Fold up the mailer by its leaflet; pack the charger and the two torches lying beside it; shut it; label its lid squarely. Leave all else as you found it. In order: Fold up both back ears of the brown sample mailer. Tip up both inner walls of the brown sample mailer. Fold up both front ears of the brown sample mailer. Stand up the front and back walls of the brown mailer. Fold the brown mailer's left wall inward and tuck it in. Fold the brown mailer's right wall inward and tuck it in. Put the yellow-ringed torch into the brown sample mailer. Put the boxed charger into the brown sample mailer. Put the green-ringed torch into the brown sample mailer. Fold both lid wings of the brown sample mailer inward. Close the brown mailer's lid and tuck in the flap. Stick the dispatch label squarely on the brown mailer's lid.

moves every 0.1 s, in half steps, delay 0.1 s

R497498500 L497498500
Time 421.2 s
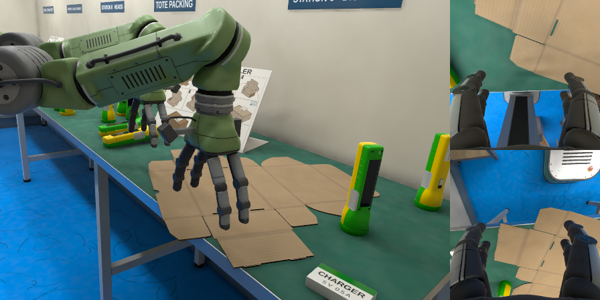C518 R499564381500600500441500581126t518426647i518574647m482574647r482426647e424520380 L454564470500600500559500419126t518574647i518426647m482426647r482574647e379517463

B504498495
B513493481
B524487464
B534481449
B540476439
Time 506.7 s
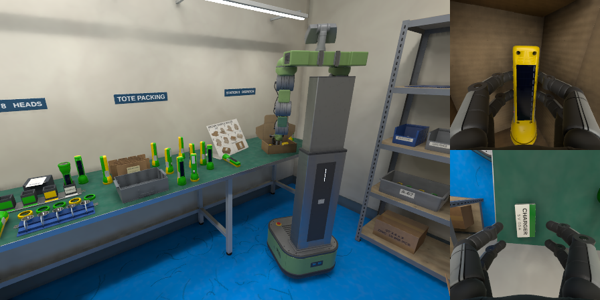C518 R719640769500600500434500575071t518456646i518543646m482544646r482456647e705573692 L619655737492593536482463591031t519523646i518476647m482476646r482524646e604589639

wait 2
L498498499
hold
Lt500490497i500516495m500516495r500485495
Lt500499500i500501500m500501500r500499500
Lt500501500i500499500m500499500r500501500
Lt500501500i500499500m500499500r500501500
Lt500501500i500499500m500499500r500501500
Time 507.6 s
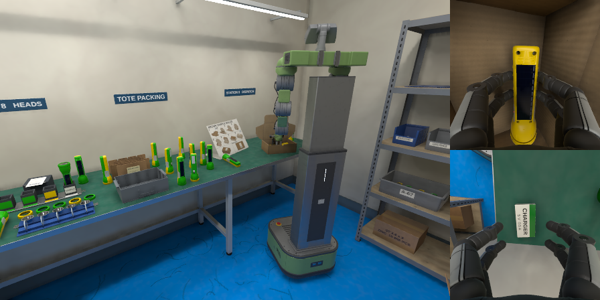C518 R719640768500600500434500575071t518456646i518543646m482544646r482456647e705573692 L619655737493593537483462591037t519526646i518473647m482473647r482526647e604589639

hold
Lt500504500i500497500m500497500r500503500
Lt500503500
hold
hold
Lt500503500i500496500m500497500r500504500
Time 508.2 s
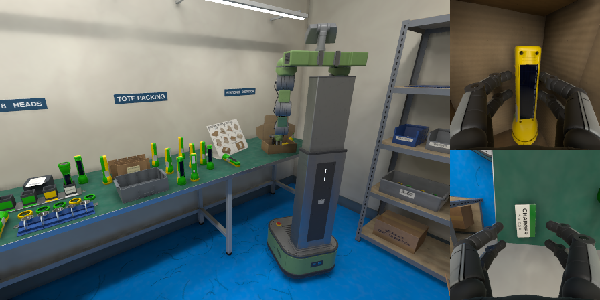C518 R719640768500600500434500575071t518456646i518543646m482544646r482456647e705573692 L619655737493593537483462591043t519529646i518471647m482470647r482529647e604589639

hold
Lt500503500
hold
L499482494m500499500
L500452490t500501500r500501500
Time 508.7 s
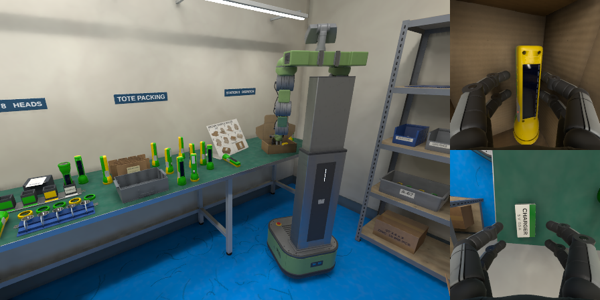C518 R719640768500600500434500575071t518456646i518543646m482544646r482456647e705573692 L619653736493593537482462591049t519532646i518467647m482468647r482533647e604589639

L498430486498500499500
L495422484496500499500
L481420479488500499500
L463418473476498495500
L446432462473490493500t500501500i500499500m500499500r500501500
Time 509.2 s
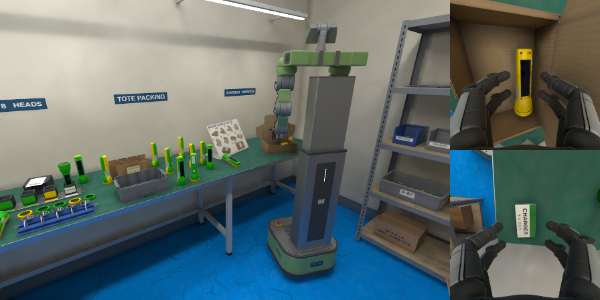C518 R719640768500600500434500575071t518456646i518543646m482544646r482456647e705573692 L615633731495596529481471594050t519533646i518467647m482467647r482533647e603586639

L431456449478478493500
L420482436486464495500t500501500i500498500m500498500r500501500
L413502426492452494500r500501500
L408510419495446494500t500501500r500502500
L408514417496444495500
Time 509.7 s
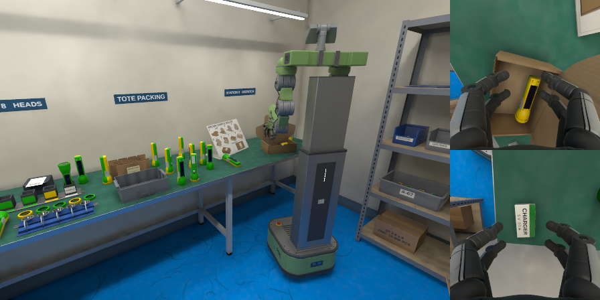C518 R719640768500600500434500575071t518456646i518543646m482544646r482456647e705573692 L594628714495599516449483584053t519534646i518465647m482466647r482534647e600586629

L409516418496444495500t500502500i500499500m500498500
L410518421496444495500
L408516422495444496500i500498500r500501500
L408516419495444496500
L409516418496444495500t500501500m500499500r500502500
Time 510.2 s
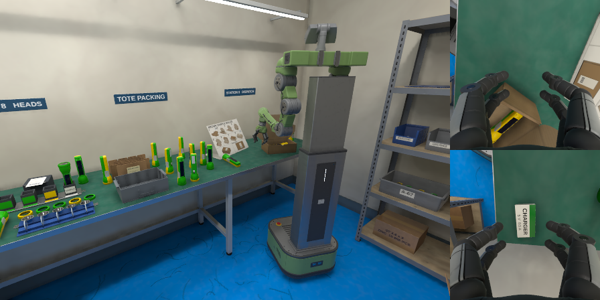C518 R719640768500600500434500575071t518456646i518543646m482544646r482456647e705573693 L570632693494599510413489548056t519536646i518464647m482464647r482536647e603586617

L409516418496444495500
L408516417495444496500t500502500i500498500m500498500
L408516419495444496500r500501500
L408516419495442496500r500501500
L406516418495444496500
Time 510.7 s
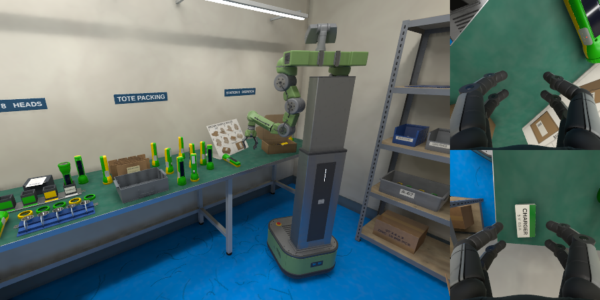C518 R719640768500600500434500575071t518456646i518543646m482544646r482456647e705573693 L549636674495600506400495504059t519538646i518462647m482462647r482537647e607586617

L406514418496444495500t500501500i500499500m500499500r500502500
L408514417496444495500
L409516418495444496500t500502500i500498500m500498500
L408516417495444496500r500501500
L429510435497456498500
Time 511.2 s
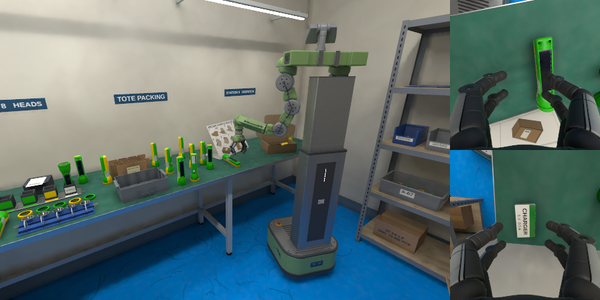C518 R719640768500600500434500575071t518456646i518543646m482544646r482456647e705573693 L522640650499600501414500449063t519540646i518461647m482461647r482539647e595587626

L465504467498478499500
hold
L500500497
hold
hold
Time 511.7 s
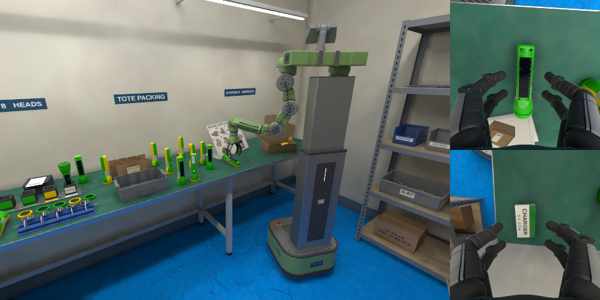C518 R719640768500600500434500575071t518456646i518543646m482544646r482456647e705573693 L517641646500600501419500441063t519540646i518460647m482460647r482539647e591587626

hold
hold
hold
hold
L504498498
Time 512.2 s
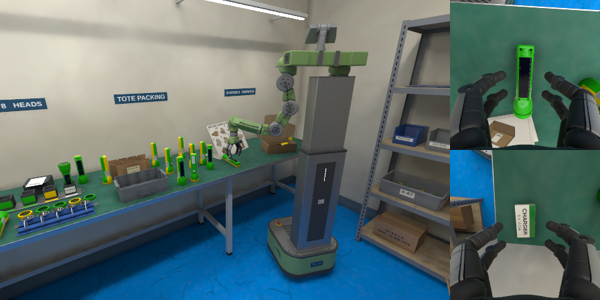C518 R719640768500600500434500575071t518456646i518543646m482544646r482456647e705573693 L517641646500600500419500441063t519540646i518460647m482460647r482539647e591587626

hold
L503500500
hold
hold
R498524499t500502500i500498500m500498500r500502500 L500516497498500499500t500498500i500502500m500502500r500498500
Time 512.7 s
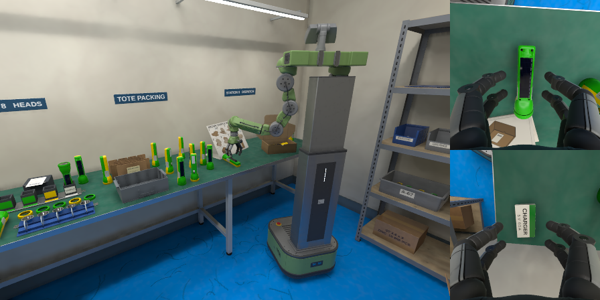C518 R719640768500600500434500575071t518456646i518543646m482544646r482456647e705573693 L518641646500600500419500441063t519540646i518460647m482460647r482539647e592587626

R497548498t500504500i500494500m500494500r500506500 L500532497498502499500t500497500i500505499m500505499r500495499
R497558498t500502500i500498500m500498500r500502500 L500542500t500498500i500502500m500502500r500498500
R497554500t500503500i500497500m500497500r500503500 L500544500500502500500t500498500i500503500m500503500r500497500
R498552499t500507499i500492499m500491499r500508499 L500546497t500494499i500508499m500508499r500492499
R501546498t500501500i500498500m500498500r500502500 L500544497t500499500i500501500m500501500r500499500
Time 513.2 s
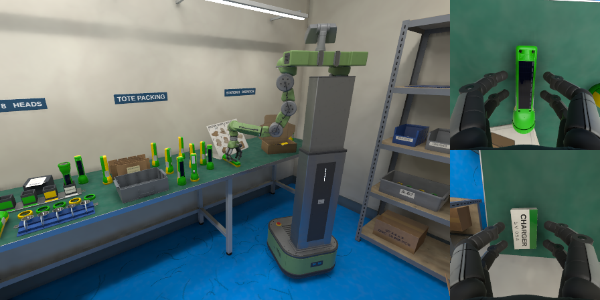C518 R718654769500600499434501575061t518462646i518538646m482538646r482462646e705574695 L517652646501600499418500443054t519536646i518465646m482466646r482534646e591589626

R501528498t500505500i500493500m500493500r500507500 L502528497t500496499i500506499m500506499r500494499
Rt500498501i500503501m500503501r500497501 L501508498t500500501i500498501m500498501r500502501
R501498496 Lr500502501
Rt500502500i500497500m500498500r500503500 Lt500499501i500502501m500502501r500499501
Rt500505500m500495500 Lt500495500i500505500m500505500r500495500
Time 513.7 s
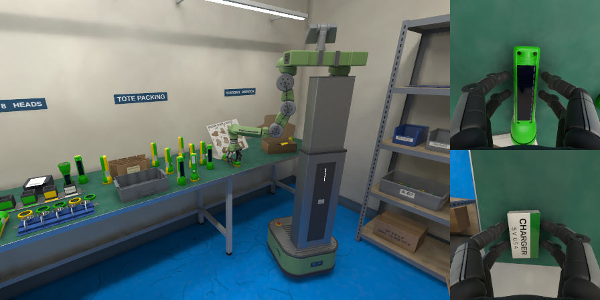C518 R718658768500600500434500575058t518463647i518536647m482537647r482463647e706574695 L518656646501600500418500443051t519534647i518467647m482467647r482533647e591589626

Li500506500
Rt500505500i500495500m500495500r500505500 Lt500495500i500506500m500506500r500495500
Rt500505500i500495500m500495500r500505500 Lt500495500i500506500m500505500r500495500
Rt500501500i500499500m500499500r500501500 Lt500495500i500506500m500505500r500495500
Rt500504499i500495499m500494499r500506499 Lt500495500i500506500m500501500r500499500
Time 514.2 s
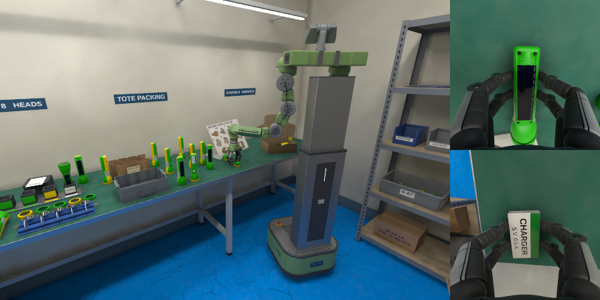C518 R718658768500600500434500575048t518468647i518532647m482532647r482468647e706574695 L518656646501600500418500443035t519526647i518475647m482474647r482526647e591589626

Rt500507498i500489497m500489497r500511497 Lt500498499i500504499m500504499r500497499
Rt500510497i500485496m500485496r500515496 Lt500495498i500509497m500510497r500491497
Rt500509498 Lt500491497i500514495m500515496r500486496
Ri500487497m500487497r500513497 Lt500490497i500514495m500514496r500486496
Lr500486496
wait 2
L501460498t500485496i500521493m500521493r500478493
L501420498t500480493i500528488m500528488r500470488
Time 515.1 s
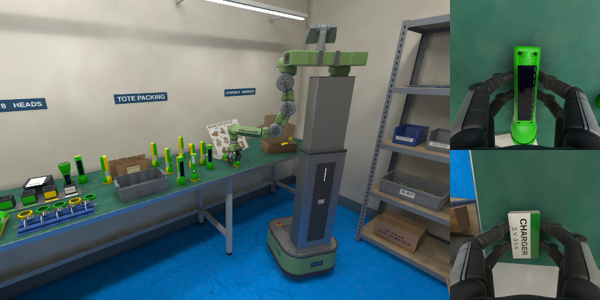C518 R718658768500600500434500575045t518469646i518530646m482530646r482470646e706574695 L518653646501600499418500443032t519525646i518477647m482476646r482525646e592589626

L505408504t500479493i500529488m500529488
L514416511500504500500t500480492i500530487
L538436533500522500500
L561458555500542500500
L579474571500554497500
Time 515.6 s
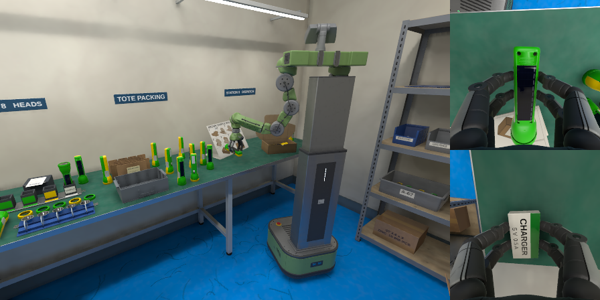C518 R718658768500600500434500575045t518469646i518530646m482530646r482470646e706574695 L525634653499600499410499456032t519524646i518477646m482476646r482524646e596586626

L587480577501556498500
L589484578501556498500
L589486578501558498500
L590486579502558497500
L590484579502556497500
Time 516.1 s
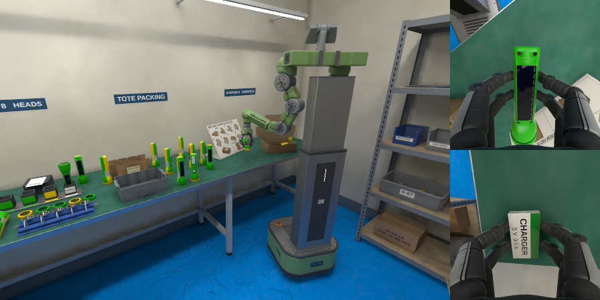C518 R718658768500600500434500575045t518469646i518530646m482530646r482470646e706574695 L546630673499600498400500503032t519524646i518477646m482476646r482524646e602585623

L589484578502556497500
L589486578502556497500
L590484579504556498500
L589484578501556498500
L590488577500556497500
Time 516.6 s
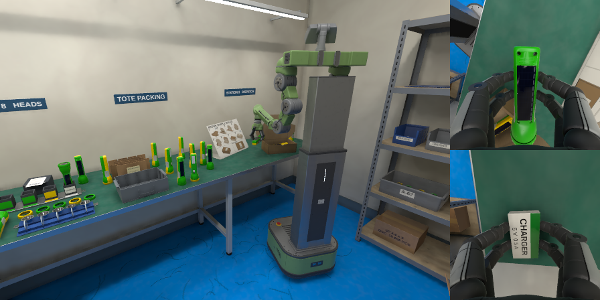C518 R718658768500600500434500575045t518469646i518530646m482530646r482470646e705574695 L573626696499600498418501557031t519524646i518477646m482476646r482524646e599583627

L592492573499554494500
L592496568494550491500
L592500563490548490500
L592504563489546492500
L594504562489546492500
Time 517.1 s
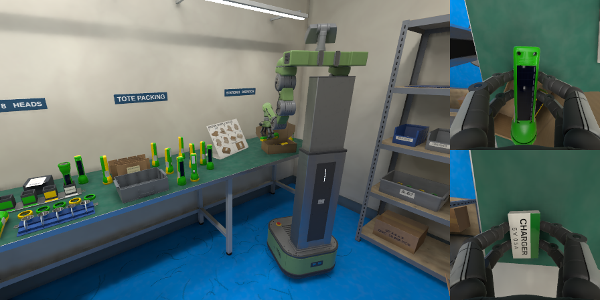C518 R718658768500600500434500575045t518469646i518530646m482530646r482470646e705574695 L598627715502599489453510587031t519524646i518477646m482476646r482524646e599579645

L594504562490546490500
L587502557490544490500
L555498536495528494500
L520496510
L500498497
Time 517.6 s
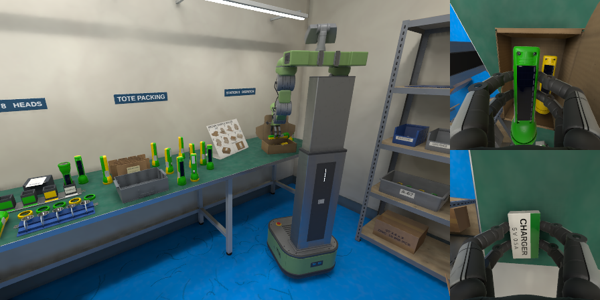C518 R718658769500600500434500575045t518469646i518530646m482530646r482470646e705574695 L615628726503598481481520596031t519524646i518477646m482476646r482524646e605573661

L498498496501500498500
hold
R500492500 L498504499500500497500
R500462500 L499532492492500497500
R498428499 L500564483488500496500
